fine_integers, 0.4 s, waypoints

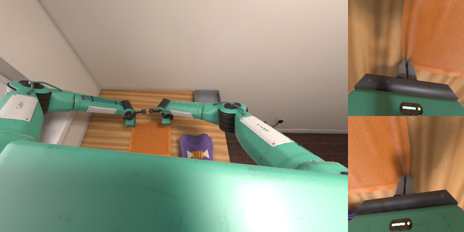R 540 101 15, 1 0 -100, 99 14 1, 5. L 507 319 16, 1 1 -100, -99 -13 -1, 4. Base. Head 6 60. Camera 122 9 856, 50 5 -87, 10 -99 0
53981,10149,1528,20593,23685,64,454,50679,31946,1553,-23545,20617,-26,422,0,0,0,1032,10462

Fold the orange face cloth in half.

53718,10083,1212,20625,23697,3,577,50368,31953,1292,-23561,20618,-22,0,-1,0,3,1033,10457
